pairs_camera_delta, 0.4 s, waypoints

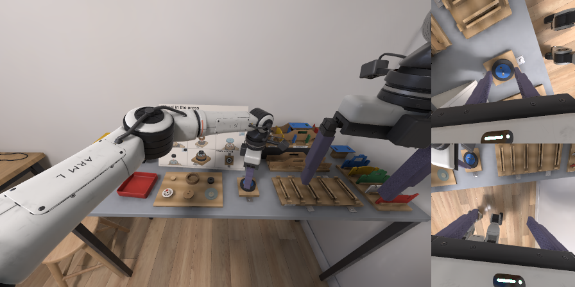R 256 81 286, 0 82 57, 96 15 -22, 128. L 132 143 577, 0 82 57, -32 54 -78, 57. Base. Camera 501, 0 -82 -57

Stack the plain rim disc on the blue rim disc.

R: position x=+0 y=+0 z=+0 | L: position x=-58 y=-21 z=-28 rotation rx=+0.2 ry=-18.1 rz=-12.6 | base forward=-1 left=+0 turn_left=+0.0
